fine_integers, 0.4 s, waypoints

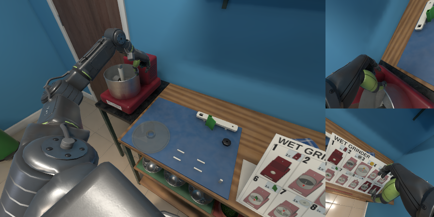R 373 -344 331, 0 1 -100, 100 -2 0, 61, tips 15 9 124, 24 85 125, 6 85 126, -10 40 66, -22 39 60. L 525 547 244, 6 18 -98, -95 33 0, 21, tips 15 -21 125, 15 -72 125, 6 -44 74, -10 -41 66, -21 -39 59. Base. Head 39 45. Camera 85 51 626, 55 44 -71, 62 -78 0
37273,-34365,33067,-22403,-21944,-87,6113,1484,877,12446,2352,8493,12547,621,8488,12555,-1005,4046,6617,-2173,3900,5994,52524,54675,24360,-17270,24239,1702,2146,1489,-2118,12470,1543,-7173,12544,600,-4356,7415,-958,-4055,6587,-2149,-3944,5907,0,0,0,6748,7894

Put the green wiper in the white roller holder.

37292,-34400,33052,-22419,-21922,-83,6119,1456,870,12451,2354,8475,12547,623,8471,12553,-1012,4039,6543,-2141,3909,5966,55698,41285,20436,-12385,26438,1487,1845,1526,-2284,12435,1483,-7129,12574,621,-4353,7474,-974,-4054,6653,-2131,-3944,5840,-10,13,0,6741,7895
